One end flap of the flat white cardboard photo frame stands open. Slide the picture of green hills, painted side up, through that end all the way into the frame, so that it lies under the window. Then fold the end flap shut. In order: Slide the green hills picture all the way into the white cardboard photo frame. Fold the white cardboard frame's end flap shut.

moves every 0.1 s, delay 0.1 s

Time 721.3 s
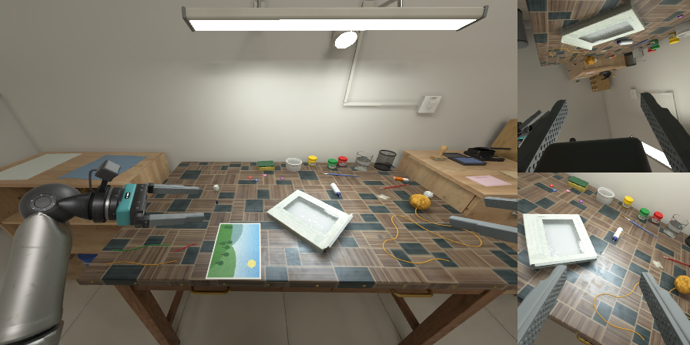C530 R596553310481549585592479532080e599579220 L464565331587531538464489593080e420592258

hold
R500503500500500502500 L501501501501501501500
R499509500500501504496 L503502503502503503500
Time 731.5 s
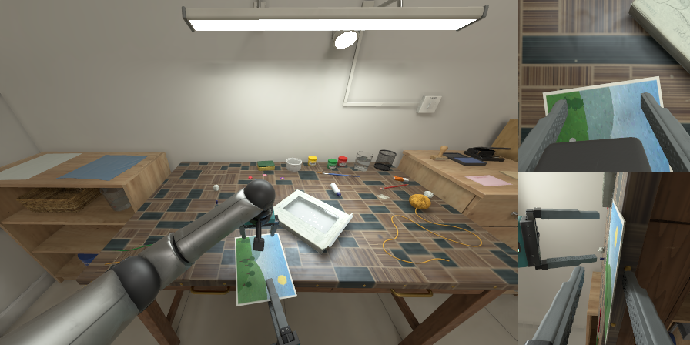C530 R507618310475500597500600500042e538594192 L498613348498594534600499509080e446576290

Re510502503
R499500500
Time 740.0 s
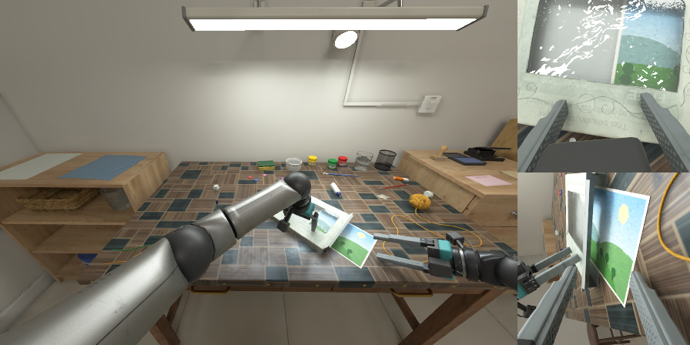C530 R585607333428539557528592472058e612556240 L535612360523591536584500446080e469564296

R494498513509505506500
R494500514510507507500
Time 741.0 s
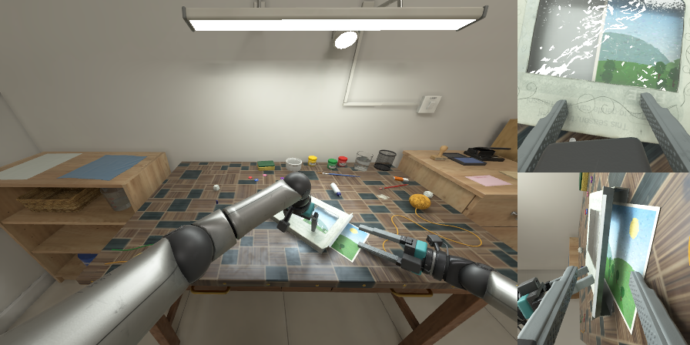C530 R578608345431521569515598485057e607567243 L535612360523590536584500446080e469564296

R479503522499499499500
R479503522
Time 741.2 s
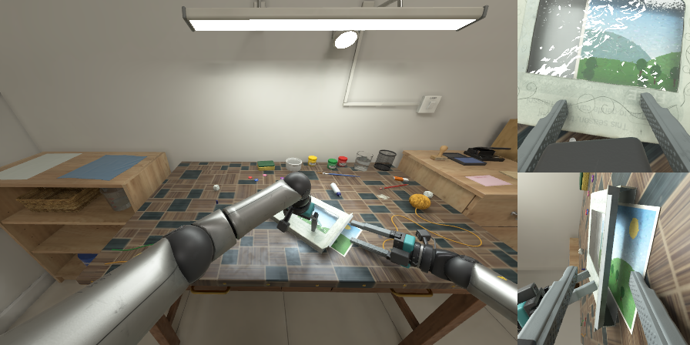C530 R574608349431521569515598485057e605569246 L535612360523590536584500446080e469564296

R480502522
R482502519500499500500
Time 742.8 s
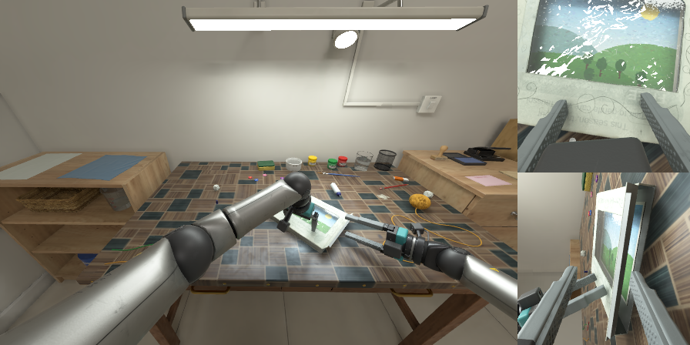C530 R572604350432522569516597484058e606568247 L535612360523590536584500446080e469564296

R490478502
R484484508
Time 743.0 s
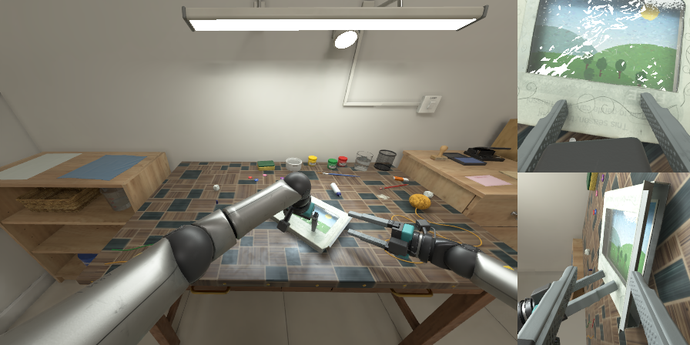C530 R570599349431522569516597484058e608564244 L535612360523590536584500446080e469564296

R482494511
R482503510
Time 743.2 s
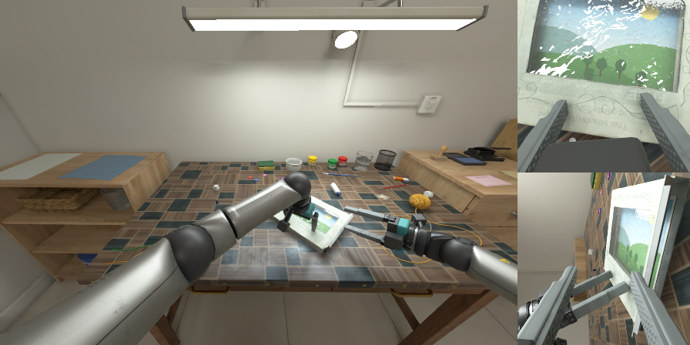C530 R567596351431522569516597484058e609562245 L535612360523590536584500446080e469564296

R490512505
R498516500
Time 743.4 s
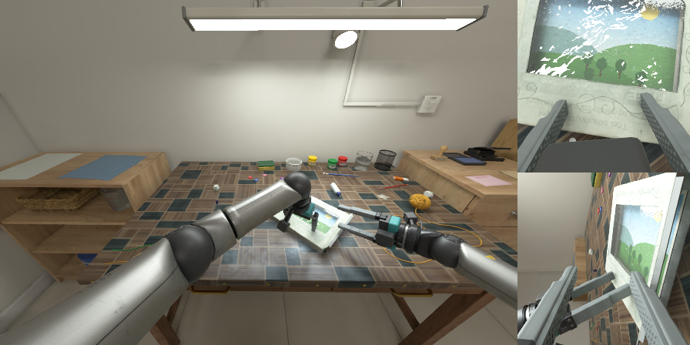C530 R563597353431522569516598484058e608564247 L535612360523590536584500446080e469564296

R504518496
R505517495
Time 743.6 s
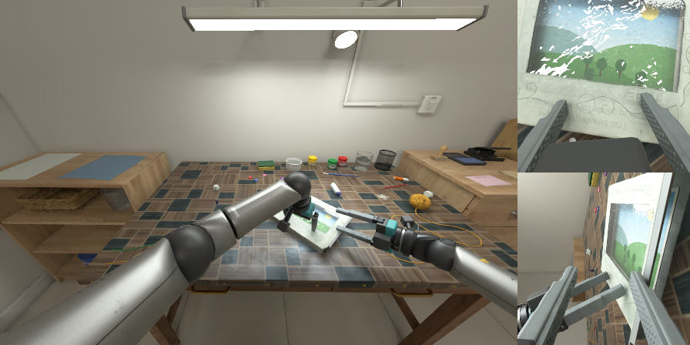C530 R564600353431522569515598485057e606566247 L535612360523590536584500446080e469564296

R504520496
R502513498
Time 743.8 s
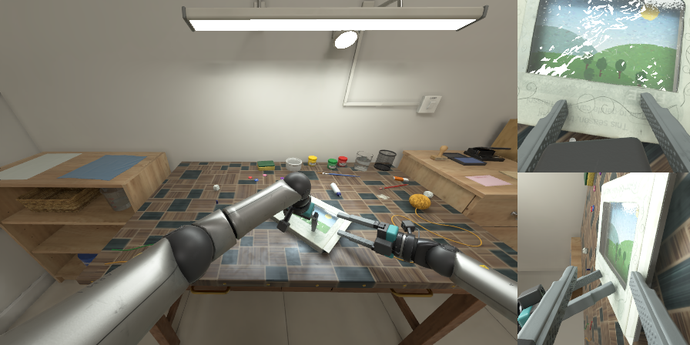C530 R565604351431522569516598484058e606568247 L535612360523590536584500446080e469564296

R500509500
R498506503
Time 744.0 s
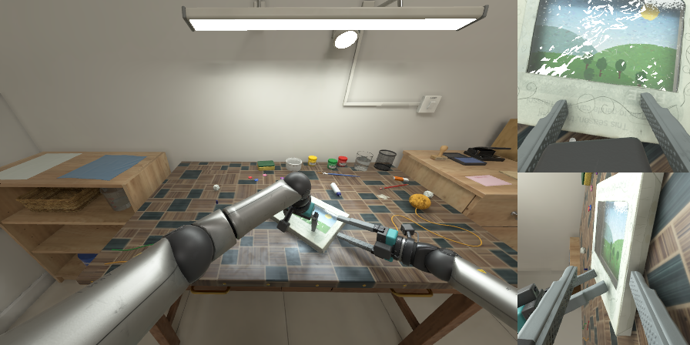C530 R565607351431522569516598484058e605569247 L535612360523590536584500446080e469564296

R496503504
R497501504
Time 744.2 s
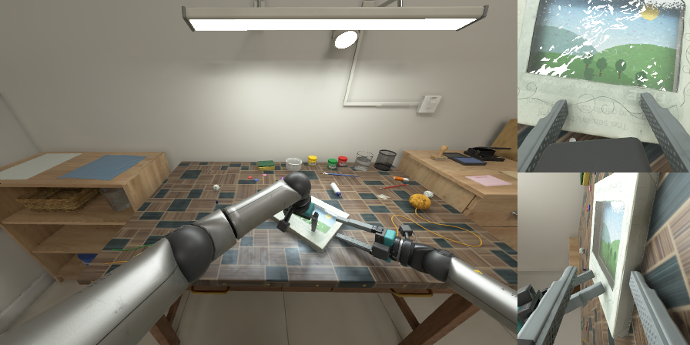C530 R564608352431522569516598484058e604570247 L535612360523590536584500446080e469564296

hold
hold
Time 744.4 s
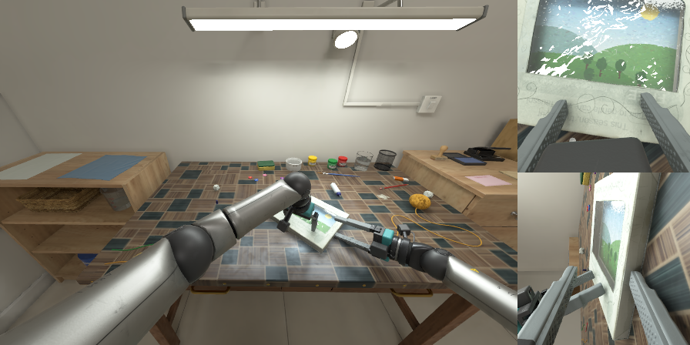C530 R564608352431522569516598484058e603571248 L535612360523590536584500446080e469564296

hold
R502498498 L500499499
R506496494500500500503 L500494499
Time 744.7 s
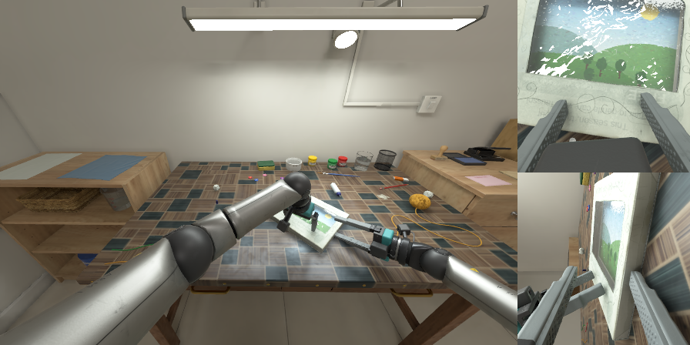C530 R564608352431522569516597484058e603571248 L535612360523590536584500446080e469564296

R512490488 L499485500
R517483483500500500509 L496479500
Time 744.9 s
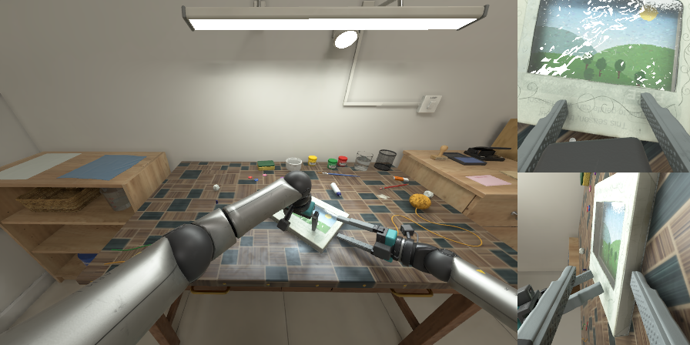C530 R566607350431522569516597484061e604570247 L535610359523591536584500446080e468563296

R521476480 L486478498
R521470479500500501508 L475480496
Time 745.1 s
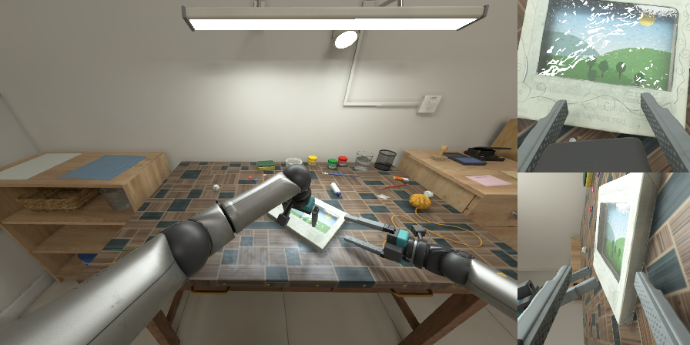C530 R570602346432523569516597484069e607566243 L533605359523591536584500446080e467562297

R521466479 L465483494
R520468481500500500503e515457485 L459484493e459501501
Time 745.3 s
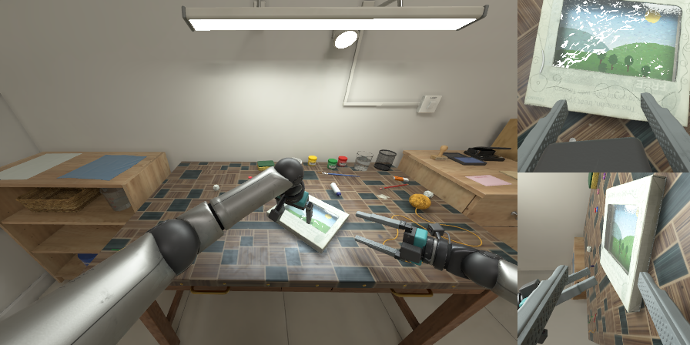C530 R574595342431522569515598484077e611560239 L527601358523591536584500446080e462562298

R515475485 L457484492
R509483491 L458484493
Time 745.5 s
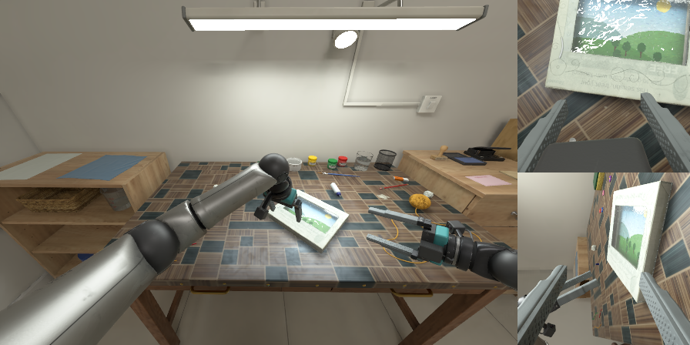C530 R578589338432523569516597484080e614551235 L518598357523590536584500446080e453563298

R504492495 L467488494
L478492496
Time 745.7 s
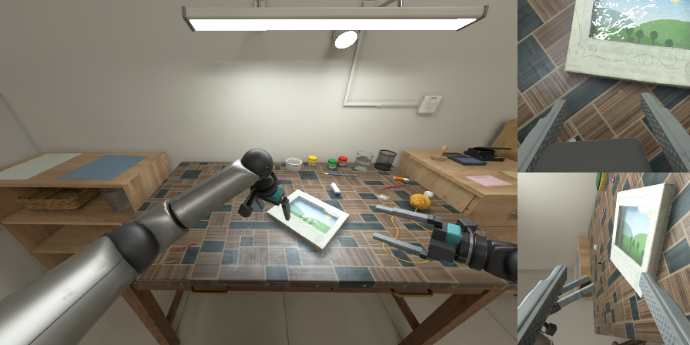C530 R579586337431522569516597484080e616544234 L509594355523590536584500446080e445563298

L489497498
hold
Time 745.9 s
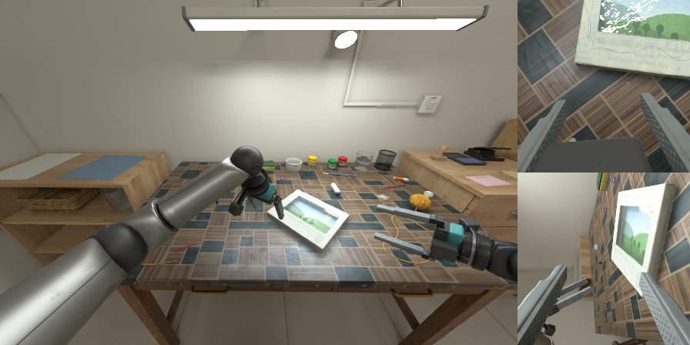C530 R579585336431522569516597484080e616542234 L505593354523590536584500446080e440563297

L500500500
hold
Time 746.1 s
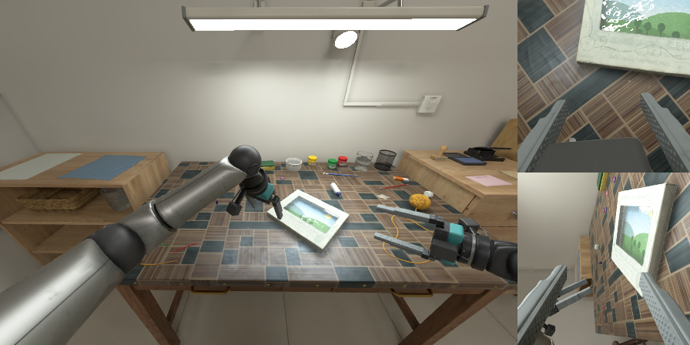C530 R579585336431522569516598484080e616543234 L505593354523591536584500446080e439563297

hold
hold
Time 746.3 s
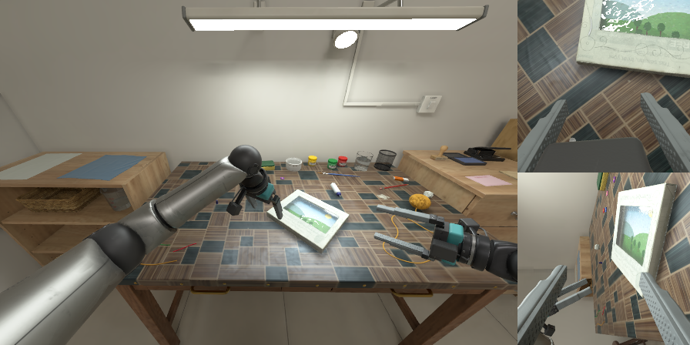C530 R579585336431522569516598484080e616543234 L505593354523591536584500446080e440563297

hold
hold
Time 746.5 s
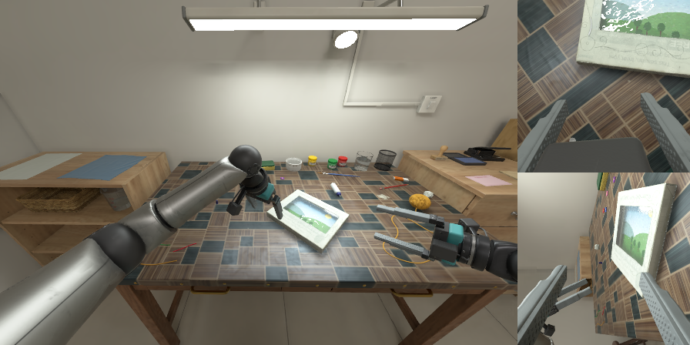C530 R579585336431522569516598484080e616543234 L505593354523591536584500446080e440563297

hold
hold
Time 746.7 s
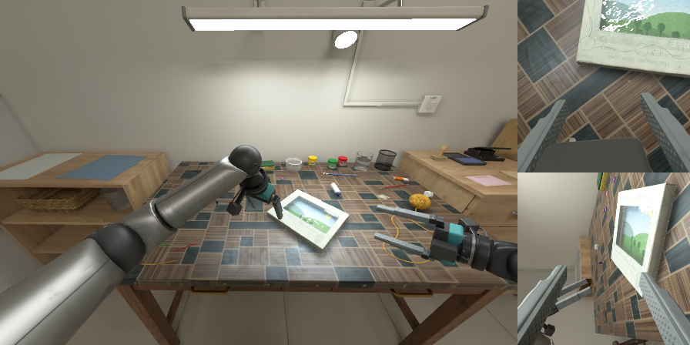C530 R579585336431522569516598484080e616543234 L505593354523591536584500446080e440563297

done
